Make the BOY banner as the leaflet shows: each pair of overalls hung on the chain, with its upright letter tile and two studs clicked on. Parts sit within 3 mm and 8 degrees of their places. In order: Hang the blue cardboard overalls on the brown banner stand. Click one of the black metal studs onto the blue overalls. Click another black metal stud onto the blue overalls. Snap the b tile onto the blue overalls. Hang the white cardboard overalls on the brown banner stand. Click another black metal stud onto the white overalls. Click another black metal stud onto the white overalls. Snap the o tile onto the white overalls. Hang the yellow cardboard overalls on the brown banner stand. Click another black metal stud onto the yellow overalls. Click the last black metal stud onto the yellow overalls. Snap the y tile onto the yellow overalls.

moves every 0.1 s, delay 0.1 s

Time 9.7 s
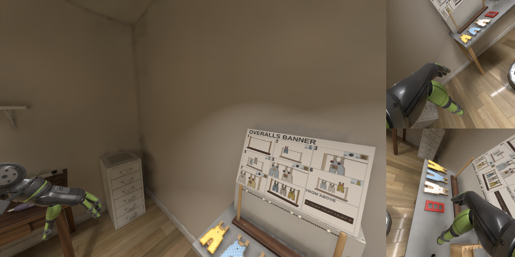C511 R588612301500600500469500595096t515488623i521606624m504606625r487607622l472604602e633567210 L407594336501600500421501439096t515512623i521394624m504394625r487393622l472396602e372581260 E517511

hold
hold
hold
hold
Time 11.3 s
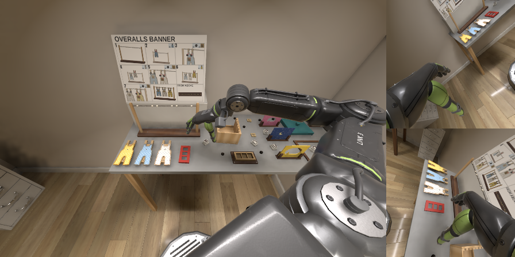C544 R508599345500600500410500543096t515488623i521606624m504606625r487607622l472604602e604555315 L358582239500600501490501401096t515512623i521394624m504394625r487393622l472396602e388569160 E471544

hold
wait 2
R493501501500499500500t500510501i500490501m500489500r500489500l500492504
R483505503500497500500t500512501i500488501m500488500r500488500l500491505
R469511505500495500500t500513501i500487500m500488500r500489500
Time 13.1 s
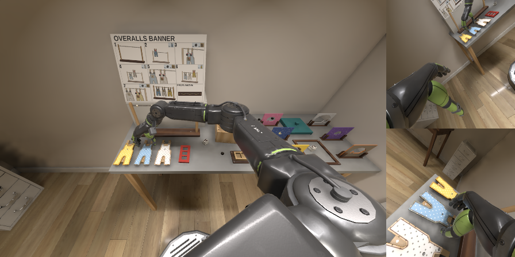C544 R440629356501600499400501496063t515508625i521586626m504586625r488587622l472589609e537572338 L358583238500600501490501400096t515512623i521394624m504394625r487393622l472396602e389569160 E470544

hold
hold
hold
hold
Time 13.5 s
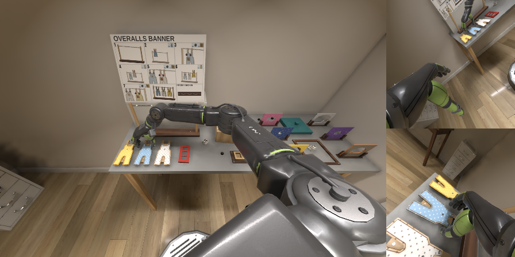C544 R439631356500600500400500496063t515508625i521586626m504586625r488587622l472589609e535574338 L358582238500600501490501400096t515512623i521394624m504394625r487393622l472396602e389569160 E470544

hold
R502498499
R503498499
hold
hold
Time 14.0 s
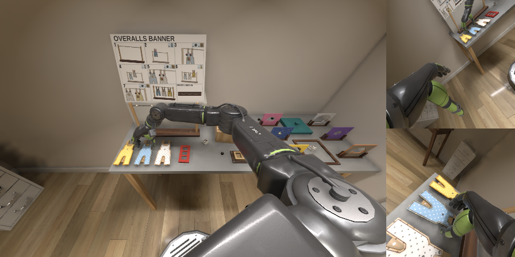C544 R440631356500600500400500496063t515508625i521586626m504586625r488587622l472589609e536573338 L358583238500600501490501400096t515512623i521394624m504394625r487393622l472396602e389569160 E470544

hold
R500502500
R500506500
R500508500500499501500
R500509500e495502500
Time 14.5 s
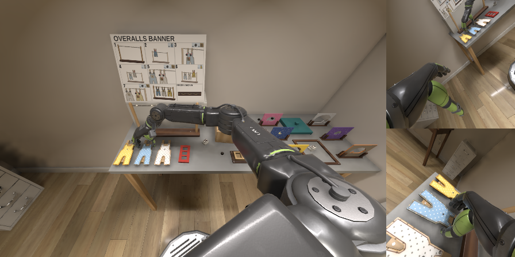C544 R439632356500600500400500496063t515508625i521586626m504586625r488587622l472589609e535574338 L358583238500600501490501400096t515512623i521394624m504394625r487393622l472396602e389569160 E470544

R500507500e496500500
R501503500e496502500
R501501499
hold
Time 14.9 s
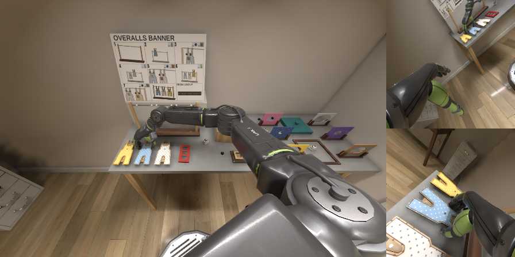C544 R439635357500600500400500495063t515508625i521586626m504586625r488587622l472589609e534575337 L358582238500600501490501400096t515512623i521394624m504394625r487393622l472396602e389569160 E470544

hold
hold
Rt500511500i500489500m500488500r500488500l500488500
hold
Rt500510500i500489500m500489500r500489500l500490499
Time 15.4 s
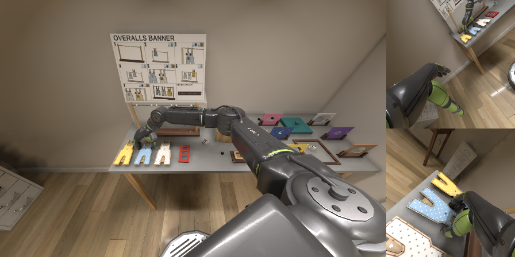C544 R439635356500600500400500495051t515513625i521580626m504579626r488580622l473581610e534575337 L358582238500600501490501400096t515512623i521394624m504394625r487393622l472396602e389569160 E470544

Rt500498500i500499500m500499500r500494500l500496500
Rt500503499i500498499l500497500
Rt500509498i500497499m500500499r500499500
Rt500513498i500495499m500498499r500499500
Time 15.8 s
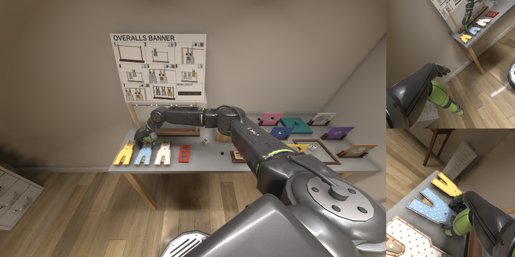C544 R439635356500600500400500495047t515514625i521576626m504576626r488573622l472574609e534575337 L358582238500600501490501400096t515512623i521394624m504394625r487393622l472396602e389569160 E470544

hold
R502494500t500512499i500492499m500495499r500498499l500498500
R502485500r500497499
R501472500505500500500r500498499
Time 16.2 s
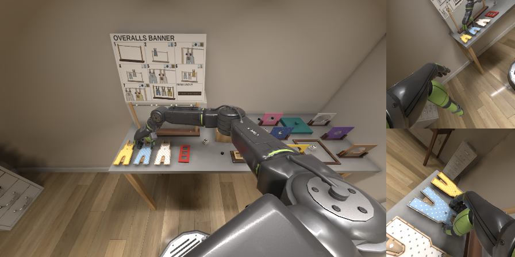C544 R439635356500600500400500495045t516516624i521576625m504575625r487574622l472573609e534575337 L358582238500600501490501400096t515512623i521394624m504394625r487393622l472396602e389569160 E470544

R501461499514500500500m500497499
R502457499525500500500
R502461500534500500500e507463505
R502466502539499500500e501470503 Le500500500
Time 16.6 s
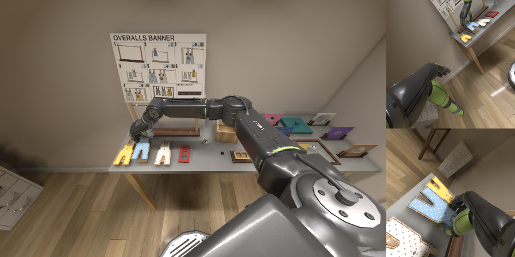C544 R439620357500598521400501495044t516516625i521575625m504575625r487573621l472572609e538564340 L358582238500600501490501400096t515512623i521394624m504394625r487393622l472396602e389569160 E470544

R502470505541499500500e497484500 Le500501500
R501472510544500501500e493496499 Le499500501
R501476518545500502500e491505499 Le500500500
R501481525545500501500e490512498
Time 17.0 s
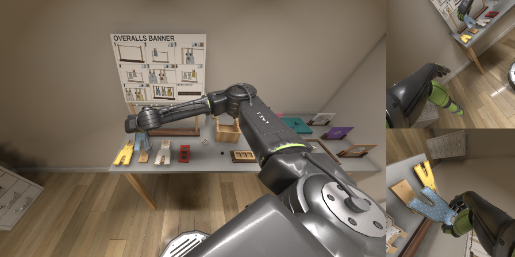C544 R439605362500567575400504496044t516516625i521575625m504575625r487573621l472572609e538556341 L358582238500600501490501400096t515512623i521394624m504394625r487393622l472396602e389569160 E470544

R502489530541500500500e491514498
R502495531535500500500e493515498
R501499526521499500500e497511499
R501498520510500500500
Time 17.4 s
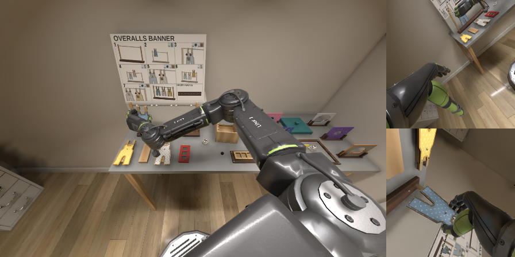C544 R439597375500512599400504499044t516516625i521575625m504575625r487573621l472572609e535562340 L358582238500600501490501400096t515512623i521394624m504394625r487393622l472396602e389569160 E470544

R502498510
R502499502
hold
hold
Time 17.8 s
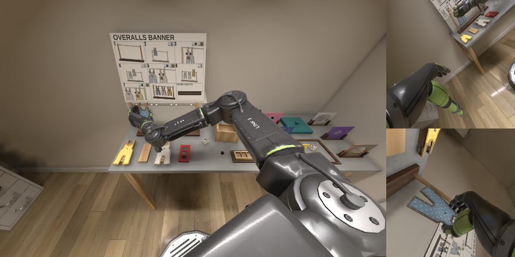C544 R439596380500503600400504499044t516516625i521575625m504575625r487573621l472572609e534562340 L358581238500600501490501400096t515512623i521394624m504394625r487393622l472396602e388569160 E470544

R501497505501500500500
R501496510502500499500
R501498509
R502502506501500500500
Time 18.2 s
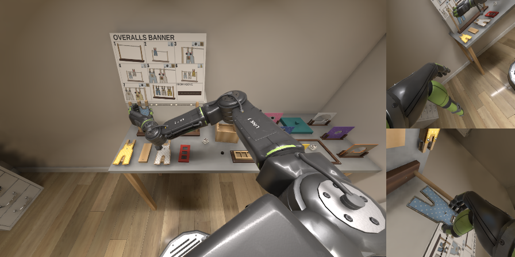C544 R439595383500501600400506500044t516516625i521575625m504575625r487573621l472572609e534562340 L358581238500600501490501400096t515512623i521394624m504394625r487393622l472396602e388569160 E470544

R502505503502500500500
R502508503503500500500
R502510503503500500500t499512498m500497500r501500500
R502510503503501500500
